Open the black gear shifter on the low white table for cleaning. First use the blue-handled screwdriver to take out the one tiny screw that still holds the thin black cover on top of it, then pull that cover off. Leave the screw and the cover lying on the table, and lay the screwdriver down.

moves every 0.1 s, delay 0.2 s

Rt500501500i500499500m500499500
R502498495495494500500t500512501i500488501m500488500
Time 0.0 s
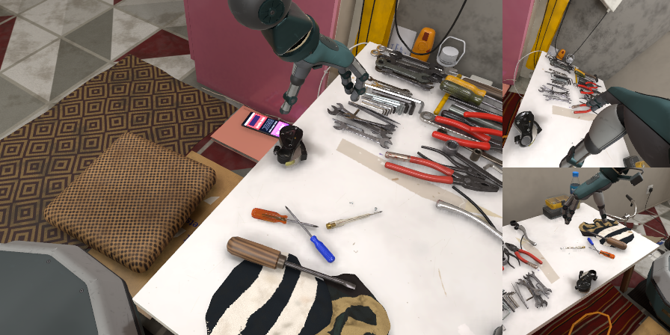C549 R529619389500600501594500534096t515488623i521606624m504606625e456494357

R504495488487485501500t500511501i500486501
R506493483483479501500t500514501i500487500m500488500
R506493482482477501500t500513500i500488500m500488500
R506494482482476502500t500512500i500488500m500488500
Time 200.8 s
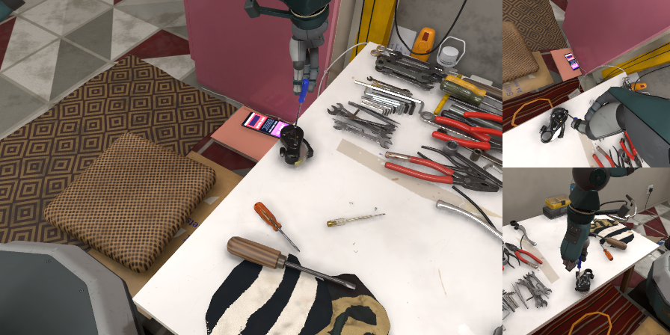C549 R526636416504587451526546585000t528542623i518560607m504548620e450545371

R496502504496479497500
R496502503496479497500
R495502504496479497500
R495502504496479498500
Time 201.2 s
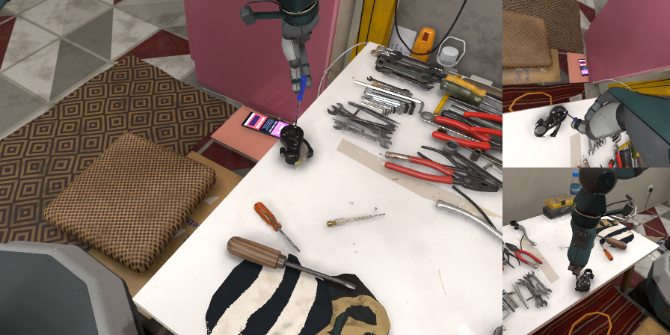C549 R525635418523584451502550587000t528542623i518560607m504548620e448543373

R495502503496479498500
R496503503496479498500
R496503503495479499500
R496503503495479499500
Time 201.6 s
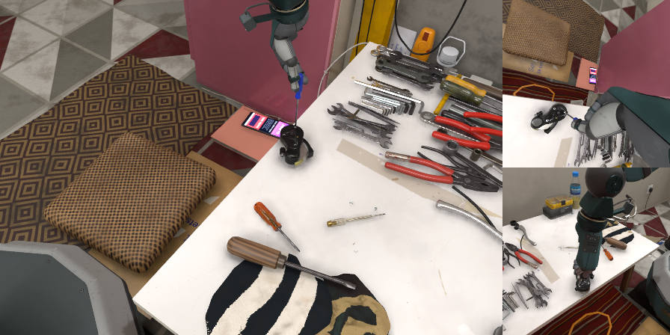C549 R524635419541580456478555581000t528542623i518560607m504548620e447541374

R496503502495479499500
R496503502495480499500
R498502501497487500500
R499502500
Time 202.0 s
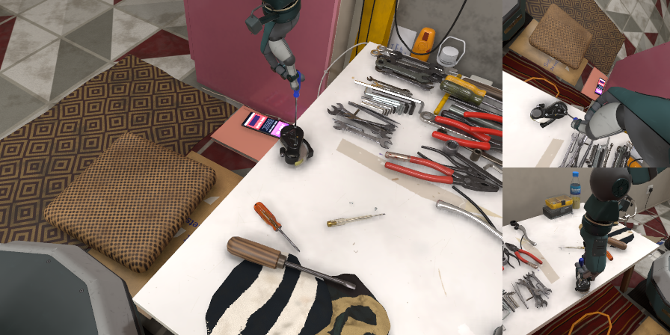C549 R523636421554577465457561567000t528542623i518560607m504548620e445540375

hold
hold
hold
R499502500498493500500
R498503501496485500500
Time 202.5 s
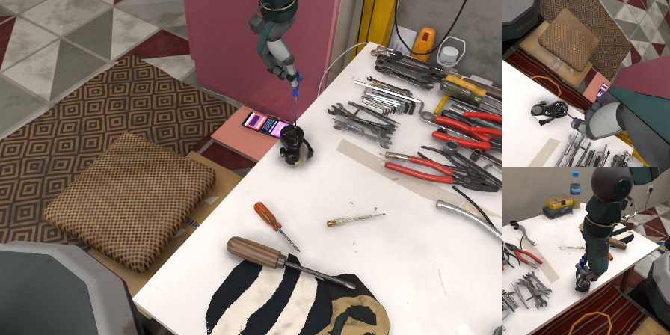C549 R523636421556576468452562562000t528542623i518560607m504548620e445540375

R497503501496482500500
R497503501496481501500
R497502500495481501500
R498502500495481501500
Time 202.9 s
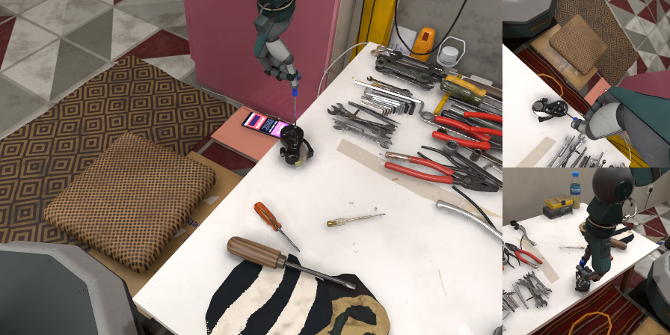C549 R522636422561575475443564551000t528542623i518560607m504548620e445540375

R498502500496482501500
R498503501496482502500
R499502500496482502500
R499502500496481503500
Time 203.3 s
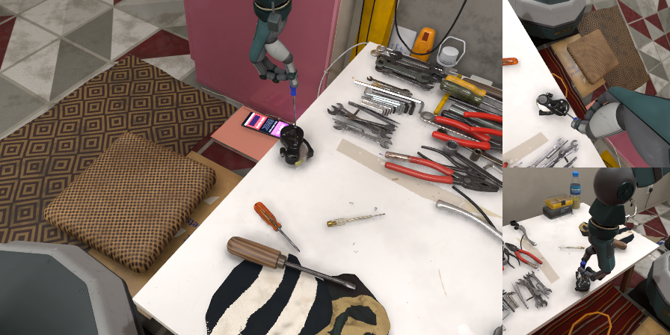C549 R521636423565575487431566530000t528542623i518560607m504548620e444540376

R499502499496481503500
R499502499496482503500
R500502499497482503500
R501502499497482503500
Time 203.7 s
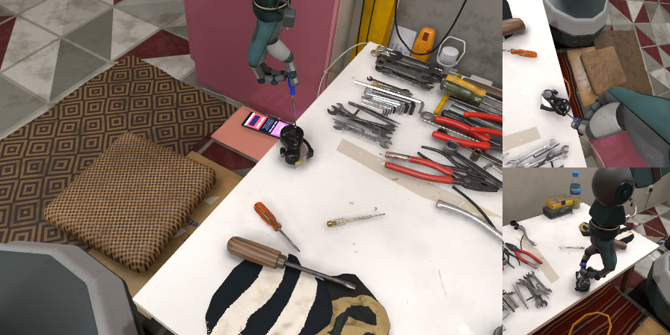C549 R520636424565576499424565509000t528542623i518560607m504548620e445541376

R501502498497482504500
R501502498497483504500
R501502498497483504500
R501501498498484504500
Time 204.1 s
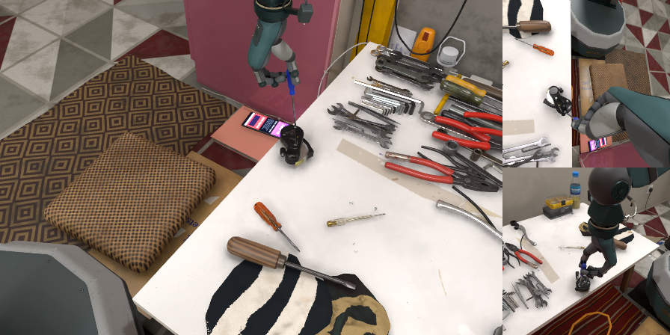C549 R520636424559579513422561484000t528542623i518560607m504548620e446543376

R501502498499489502500
hold
hold
hold
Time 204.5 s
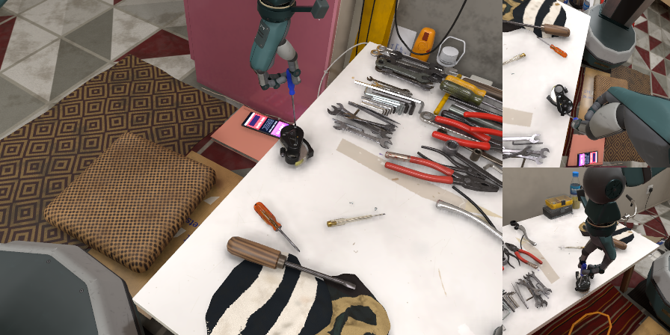C549 R520636424552582522425557466000t528542623i518560607m504548620e447544376

hold
R500500500
R500498500
R501496499
R501495499500503500500
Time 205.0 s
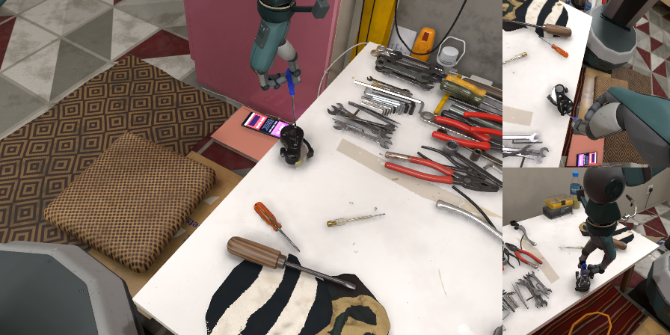C549 R520636424552582523425557465000t528542623i518560607m504548620e446544376

R500496501502518496500
R499498503505533493500
R499499502507542492500
R501499501509544493500
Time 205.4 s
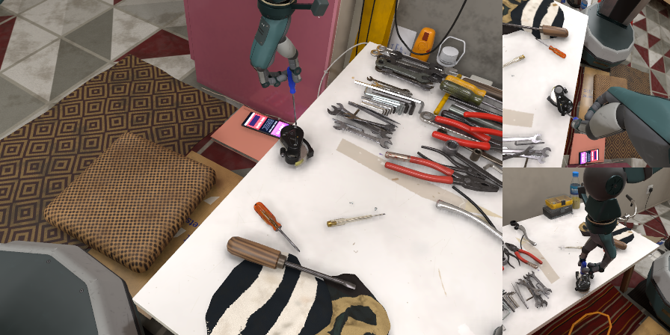C549 R520635424556581518423559474000t528542623i518560607m504548620e446543376

R503499500510545495500
R505498499510545497500
R506499497510546499500
R507499496511546500500
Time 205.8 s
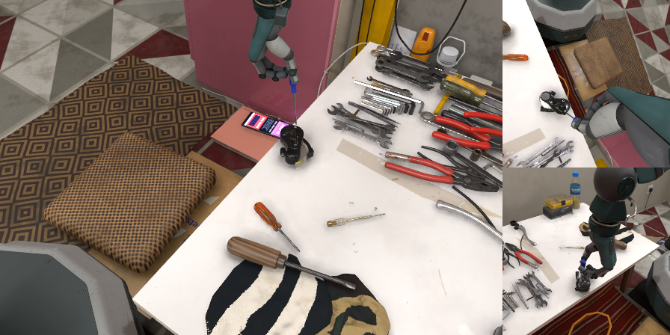C549 R521634423566575488431566529000t528542623i518560607m504548621e444539375

R508498494511546501500
R509498493510547503500
R509499493510547505500
R509500493508544505500
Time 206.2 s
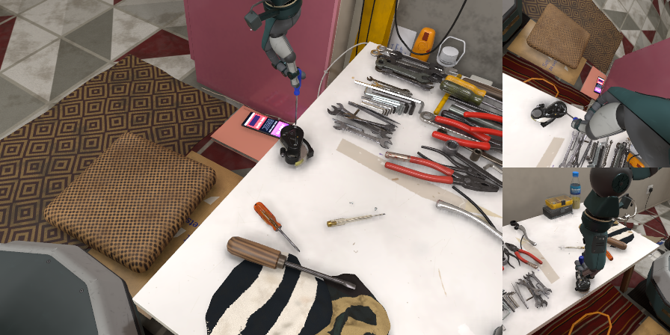C549 R524634420548578460467558575000t528542623i518560607m504548621e445539374

R506501495505528504500
R502502498502511501500
R500502499
R500502499
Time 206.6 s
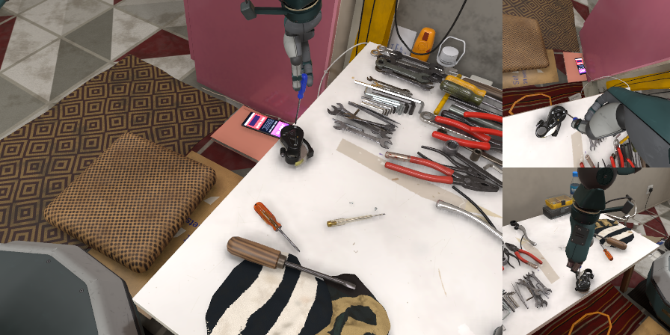C549 R526634417516586451512548587000t528542623i518560607m504548621e449543372

R500502500
hold
hold
hold
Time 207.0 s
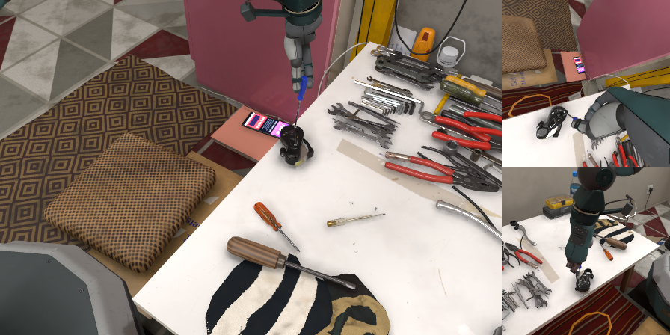C549 R526635417515586451514547587000t528542623i518560607m504548621e449543372

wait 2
R500501500
R500502500
R500502500
R500502500
R500503500
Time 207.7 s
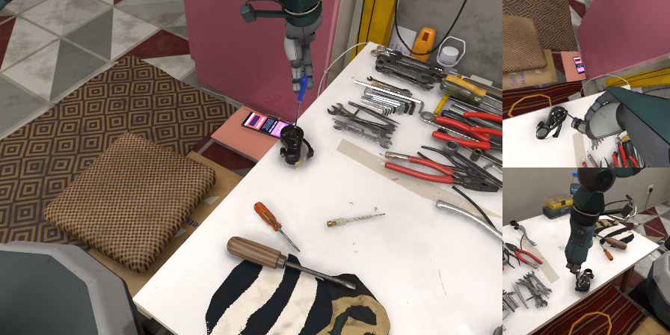C549 R526635417515586451514547587000t528542623i518560607m504548620e449543372

hold
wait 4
R498502501498492499500
R496502503497484498500
R495502504496480497500
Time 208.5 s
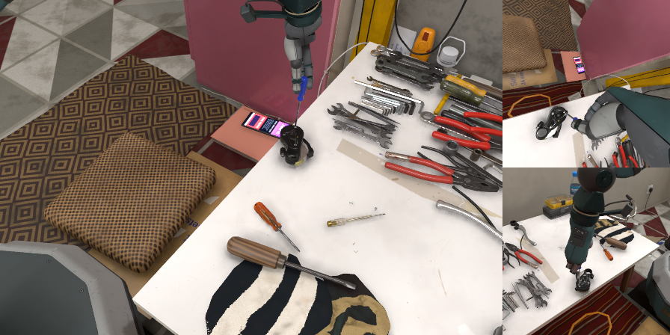C549 R526635417515586451514547587000t528541623i518560607m504548620e449543372

R496502504496479497500
R495502504496479497500
R495503504496479498500
R496503503495480498500
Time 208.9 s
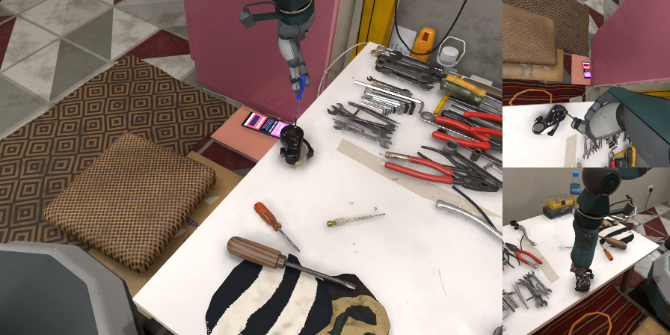C549 R525635418531583453493551586000t528542623i518560607m504548620e447542373

R496503503495480499500
R496503503495479499500
R496503503495479499500
R496503503495480499500
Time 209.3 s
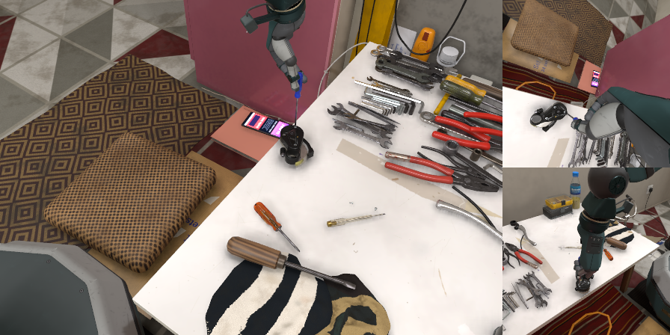C549 R524635420546579459470557577000t528542623i518560607m504548620e446540374

R496503502495480499500
R496503502495480500500
R496503501495480500500
R497503501495480500500
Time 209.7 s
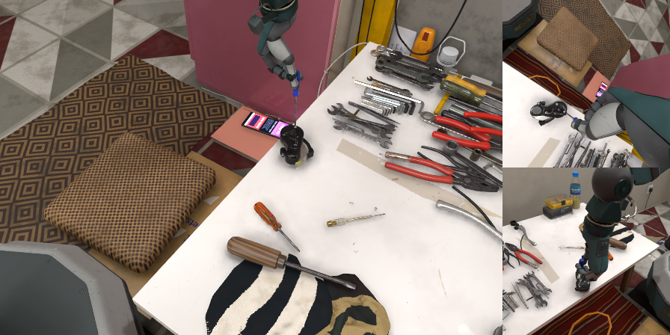C549 R523636422558576469451562561000t528542623i518560607m504548620e445540375

R497503501495480501500
R498503502495480501500
R498503501495480502500
R498502500495480502500
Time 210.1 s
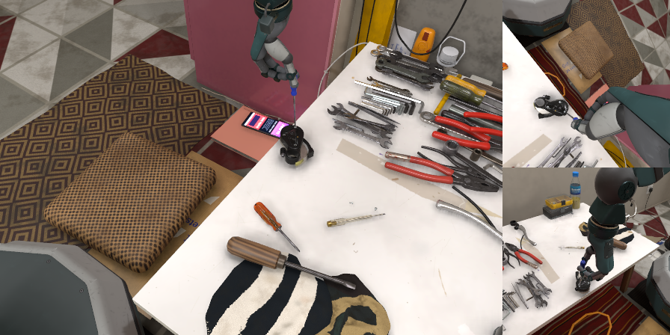C549 R521636423564574482436565540000t528542623i518560607m504548620e444539375

R498502500495480502500
R499502500496480502500
R499502500496481503500
R499502500496481503500
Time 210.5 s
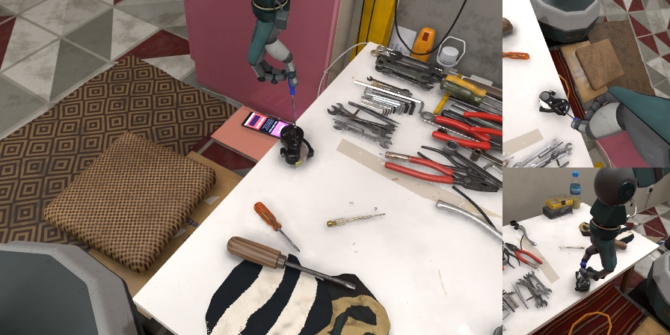C549 R520636423566575496426566516000t528542623i518560607m504548620e444540376

R500502500496481504500
R501502499496481504500
R501502499497481504500
R501502498497481504500
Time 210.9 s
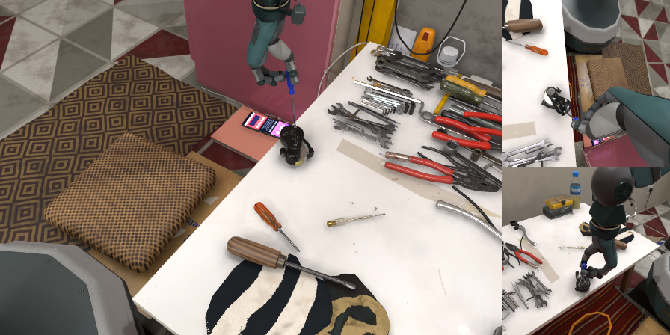C549 R520636424562578509422563491000t528542623i518560607m504548620e445542376

R501502498497482504500
R501502499498489503500
hold
R500502499500499500500
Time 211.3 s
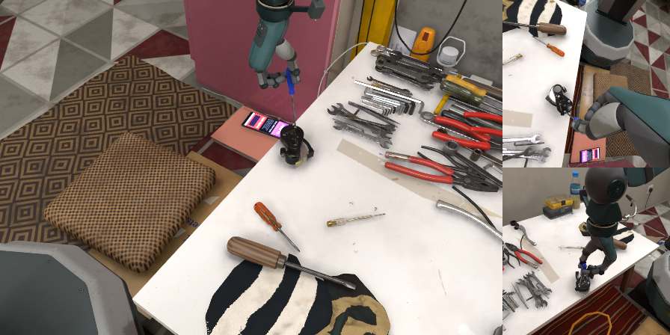C549 R520636424553582521425557468000t528542623i518560607m504548620e446544376

hold
hold
hold
R501500500
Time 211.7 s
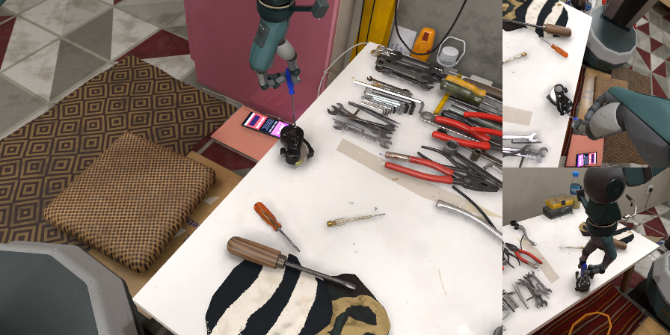C549 R520636424552582523425557465000t528542623i518560607m504548620e446544376

R501498500
R500496500
R500495500500503499500
R499496501502518496500
R499499502505534493500
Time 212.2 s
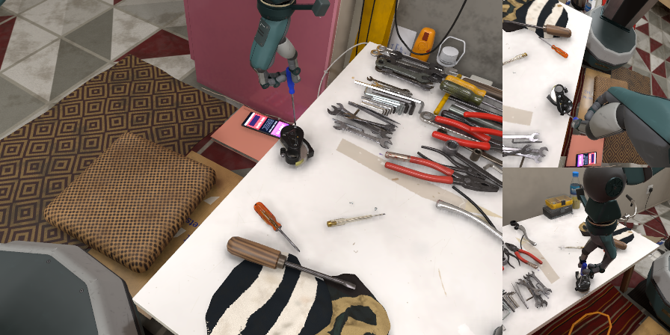C549 R520635424552582523425557465000t528542623i518560607m504548621e446544376

R500500502507542492500
R502499501509544493500
R503499500510545495500
R505498499510545497500
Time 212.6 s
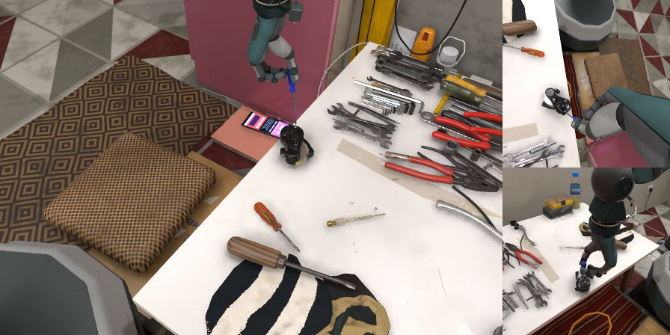C549 R521634424565576500424565508000t528542623i518560607m504548621e444540376

R506498497510545499500
R508498495511546500500
R509498494511547501500
R509499493510547503500
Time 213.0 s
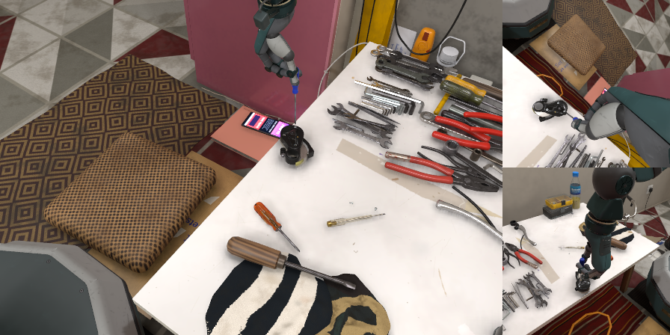C549 R523634422557576469450562560000t528542623i518560607m504548621e444539375

R509499492510547505500
R509499491508544505500
R506501495505528504500
R502502499502511501500
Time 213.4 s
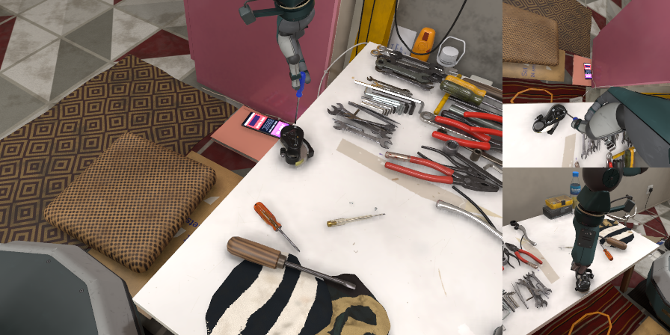C549 R525633417525584452500550587000t528542623i518560607m504548621e447541373

R500503500
R500502499
hold
hold
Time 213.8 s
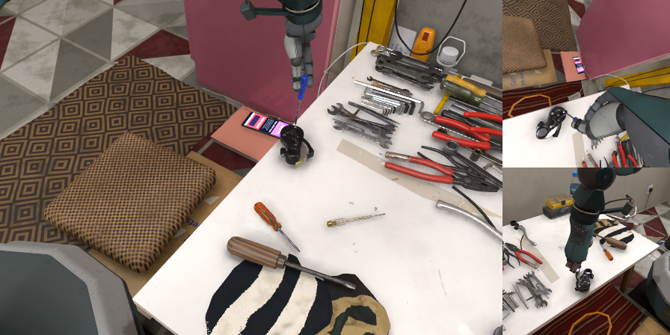C549 R526634417515586451514547587000t528542623i518560607m504548621e449543372

R500500500
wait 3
R500501500
hold
R500502500
R500502500
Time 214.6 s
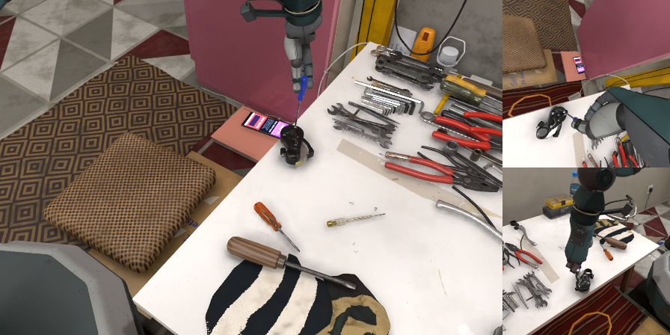C549 R526635417515586451514547587000t528542623i518560607m504548621e449543372

R500503500
hold
R500502500500499500500
R498502501498492499500
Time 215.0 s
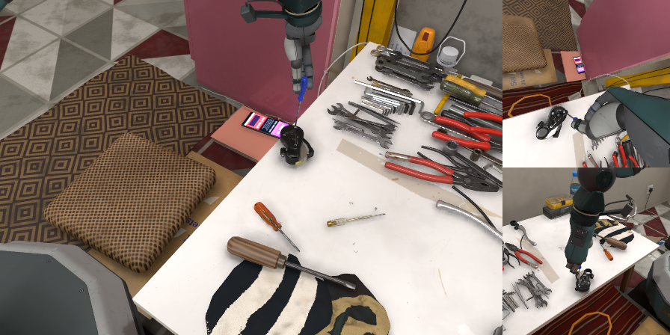C549 R526635417515586451514547587000t528542623i518560607m504548620e449543372

R496502503497484498500
R495502504496480497500
R496502504496479497500
R495503504496479498500
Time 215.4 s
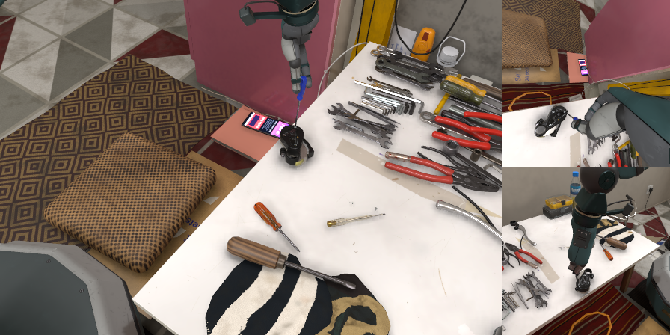C549 R525635417524584452502550587000t528541623i518560607m504548620e448542372

R495503504496480498500
R495503503496480498500
R496503503495479498500
R496503503495479499500
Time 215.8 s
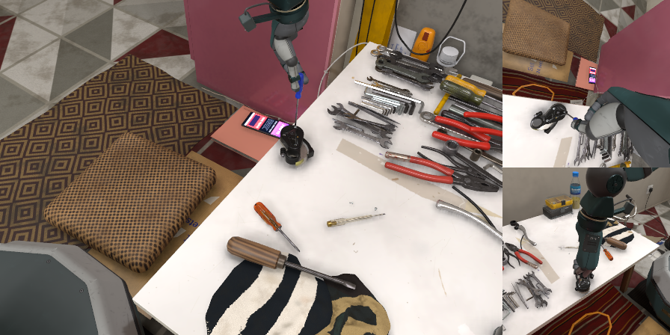C549 R524635419539581456481554582000t528542623i518560607m504548620e446541374

R496503503495480499500
R496503503495480499500
R496503502495480500500
R496503502495480500500
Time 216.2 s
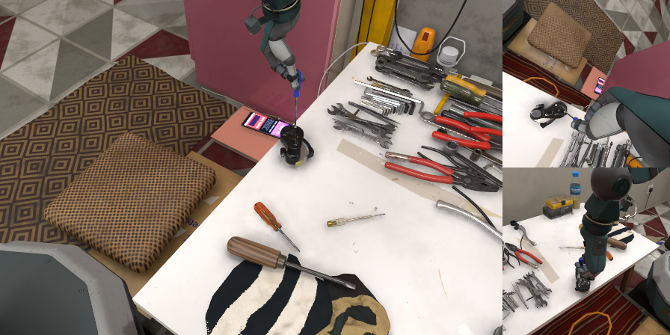C549 R523635421554577465458560568000t528541623i518560607m504548620e445540374

R497503502495480500500
R497503502495480501500
R497503501495480501500
R497502501495480501500
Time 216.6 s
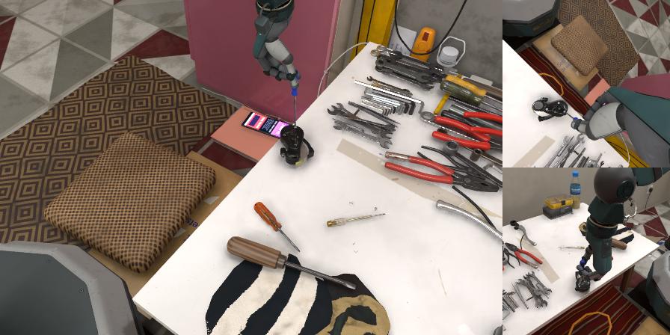C549 R522636422562575477441564549000t528542623i518560607m504548620e444539375

R498502501495480501500
R499502501495480502500
R498502500495480502500
R498502500496480502500
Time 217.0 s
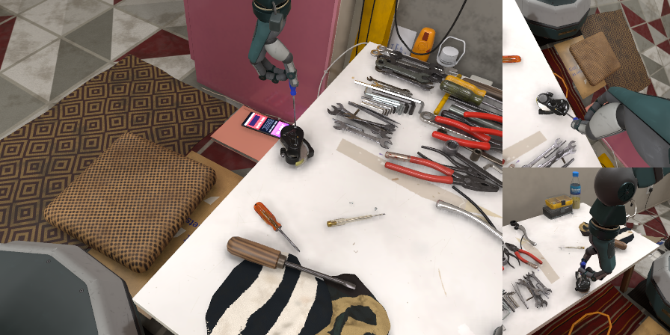C549 R521636423566575490429566525000t528541624i518560607m504548620e444540376

R499502500496481503500
R500502500496481503500
R500501499496481503500
R500501499496481504500
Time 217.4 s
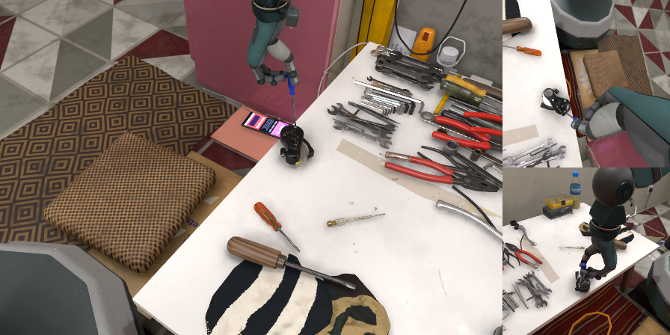C549 R520636424564577504423564501000t528541624i518560607m504548620e445541376

R500501499496481504500
R501501498497481504500
R501501498498483504500
R501501499498489503500
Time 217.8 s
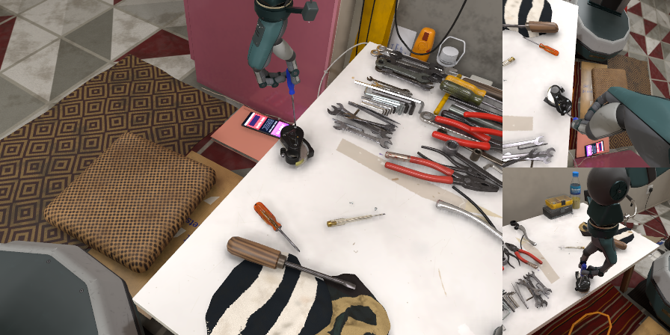C549 R520636424557580517423559476000t528541624i518560607m504548620e446543376

hold
R501501500500499500500
hold
hold
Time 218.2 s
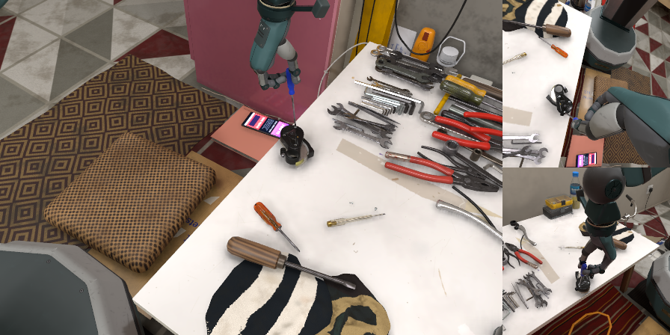C549 R520636424552583523425556465000t528541623i518560607m504548620e447544376

hold
R500500499
R500498499
R500496500
R500494501500503499500
R500496501502518496500
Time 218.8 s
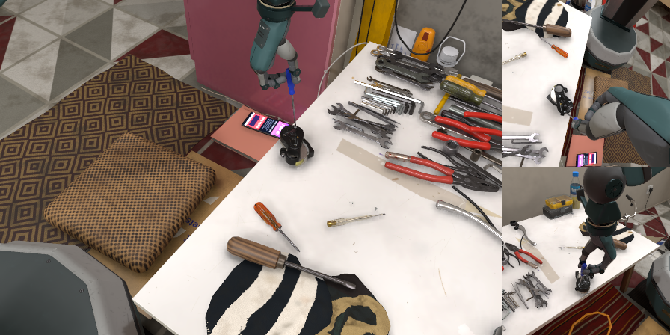C549 R520636424552582523425557465000t528542623i518560607m504548620e446544376

R499499502505533493500
R500500502507542492500
R501499501509544493500
R503499499510545495500
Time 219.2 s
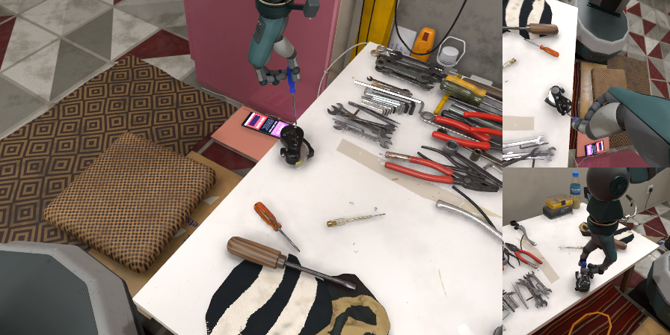C549 R520635424560579512422561486000t528542623i518560607m504548621e445541376

R505498498510545497500
R507498497510546499500
R508498496511546500500
R508498494511547501500
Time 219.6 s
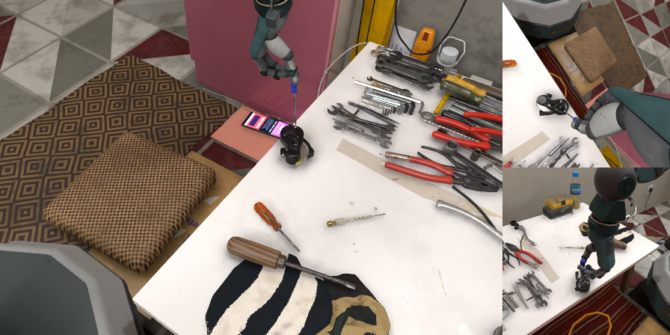C549 R522634422564575480437565542000t528542623i518560607m504548621e444539375

R509498493510547503500
R510499492510547505500
R509500492509544505500
R506501495505528504500
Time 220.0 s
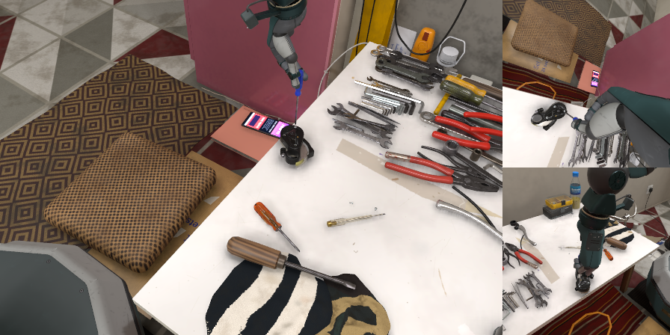C549 R524633419539581456480555581000t528542623i518560607m504548621e446540373

R502502498502511502500
R500503499
hold
hold
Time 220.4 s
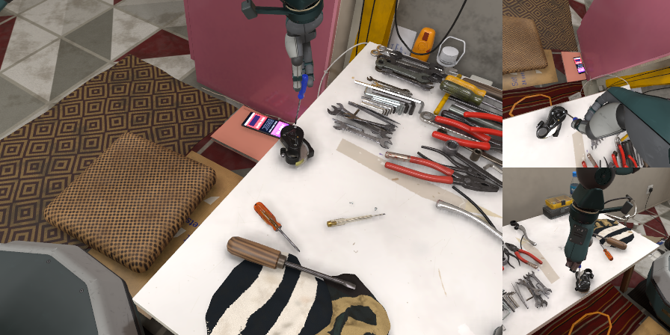C549 R526634417514586451514548587000t528542623i518560607m504548621e449543372

hold
hold
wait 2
R504500496503519503500
R508500492505539507500
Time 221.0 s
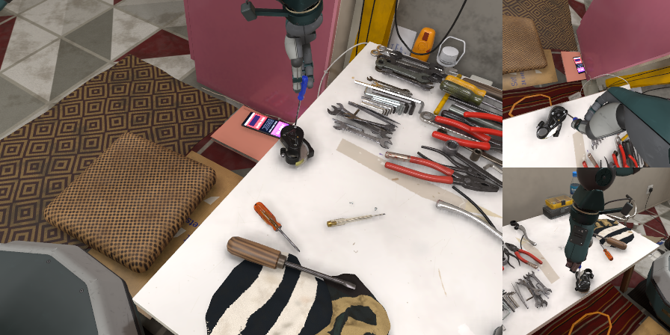C549 R526634416515586451514548587000t528542623i518560607m504548621e449543372

R509501490505550510500
R507501490504551511500
R507502490502551511500
R505502491501547510500
